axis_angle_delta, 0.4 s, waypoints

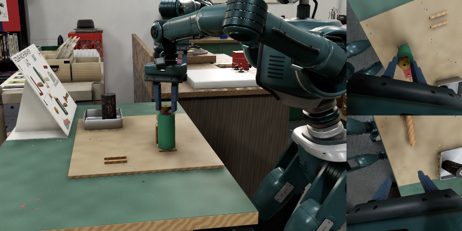R 402 -169 192, 0 0 -100, 100 0 0, 72. L 453 72 136, 0 1 -100, 87 -49 0, 36. Base. Camera 606 1238 427, -14 -96 -26, -99 15 -1

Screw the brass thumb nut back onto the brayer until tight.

right position: 0.0 0.0 0.0
left position: 0.0 0.0 0.0; rotation: 0.00 0.00 1.00 29.6
base: 0.0 0.0 0.0
